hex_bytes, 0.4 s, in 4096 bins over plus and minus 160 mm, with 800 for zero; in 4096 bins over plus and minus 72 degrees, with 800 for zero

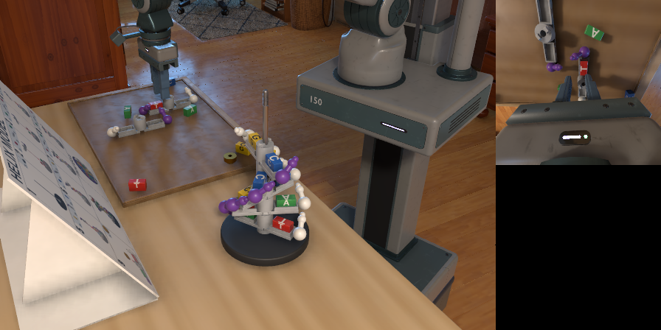R -210 533 1171, 0 100 0, -56 0 83, 26. Camera 598, -1 54 84, 100 1 0

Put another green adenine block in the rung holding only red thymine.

60761A80B8007FA651C40
